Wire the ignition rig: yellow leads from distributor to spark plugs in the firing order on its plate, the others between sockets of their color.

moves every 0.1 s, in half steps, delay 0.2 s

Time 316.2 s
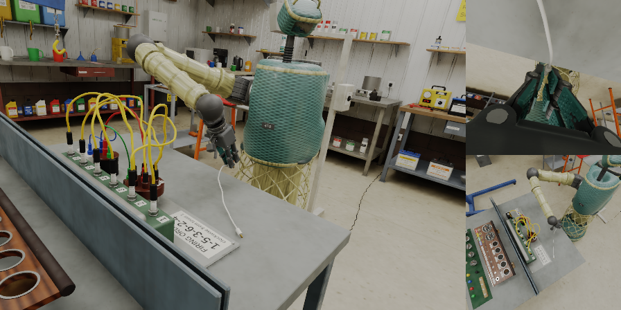C520 R507593506537586535429502570010e410508569

R410498586492490508500e448500615
R408498586492490508500e453506620
R408498586494492509500e455514627
R410498586492492508500e460522632
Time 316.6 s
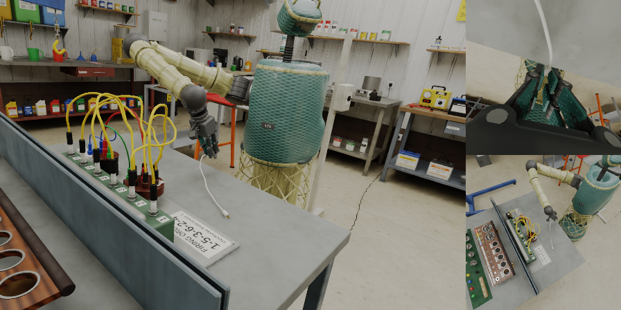C520 R488592525530590531425502566010e398507593

R410498586492492508500e465532638
R408498586492492508500e472542642
R408498586491492510500e479552645
R410498586491492510500e487564647
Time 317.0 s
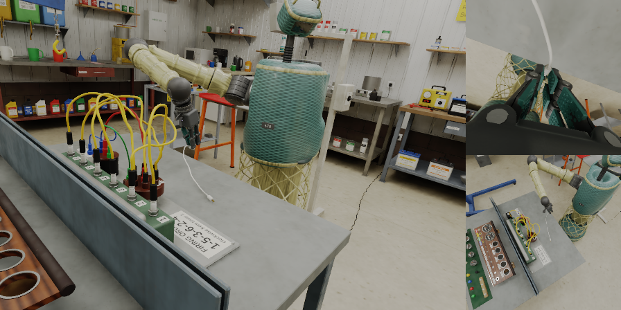C520 R468592544524594526421503562010e389512623

R411498581491494510500e496572644
R412498577491494510500
R411496572489496510500
R410496570487496511500
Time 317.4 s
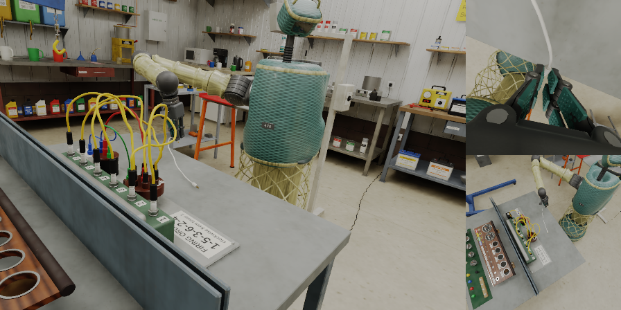C520 R449591562517597519418503558010e386526656

R410498570487496511500
R410498568486498513500
R408496569484498513500
R403496572484496513500e563610603
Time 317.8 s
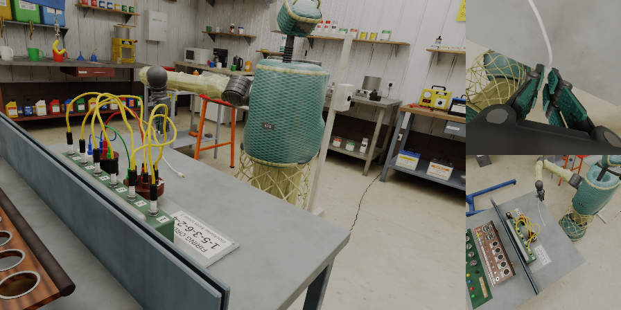C520 R429591578510599509417503555010e392548685

R401496574484496513500e568602590
R401496572484498513500
R406496563482498514500e565570562
R412494544482498514500e550528554
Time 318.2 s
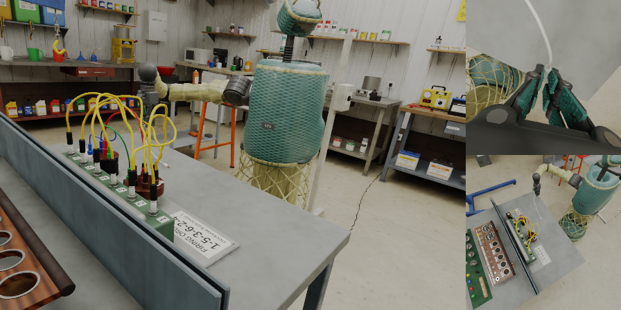C520 R409590593502600496415504553010e406573706

R426490508482498512500e525486539
R444486461482498512500e494466507
R460482422482498512500
R473480396482498512500
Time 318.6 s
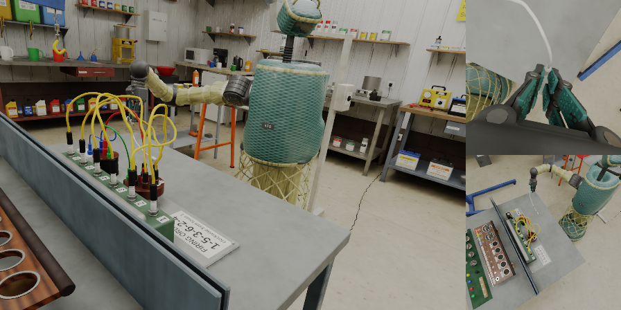C520 R392588599494598482414504551010e416580718

R479480381481498512500
R480480375479498511500
R480480377479498511500
R479480379479498511500
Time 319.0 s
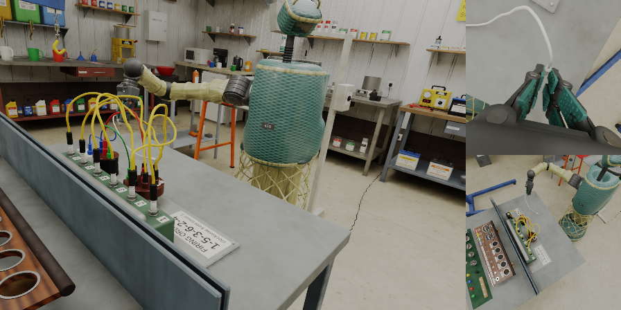C520 R385584576486594470413503549010e407570709

R478486383479496511500
R476494391481496510500
R473502402483498508500
R470512416483500508500
